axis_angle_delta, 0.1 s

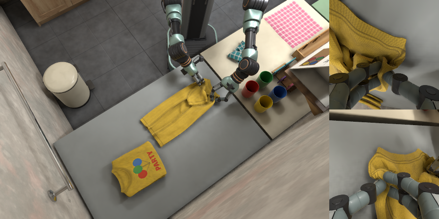R 589 -80 21, 32 53 -78, 81 27 52, 0, tips 0 -6 142, 12 7 144, -12 8 145. L 697 -16 33, 36 -56 -75, 58 76 -29, 0, tips 0 7 142, 12 -10 146, -12 -10 146. Base. Camera 1148 -304 1197, -33 2 -94, 5 100 1

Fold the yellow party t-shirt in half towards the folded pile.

right position: 0.2 0.1 -0.2; rotation: 0.47 -0.78 -0.41 2.6; thumb: 0.0 1.5 -0.9; index: 0.0 -1.3 -0.6; middle: 0.0 -1.4 -0.7
left position: 0.0 0.0 0.0; thumb: 0.0 -1.8 -1.0; index: 0.0 1.6 -0.7; middle: 0.0 1.7 -0.8
base: 0.0 0.0 0.0
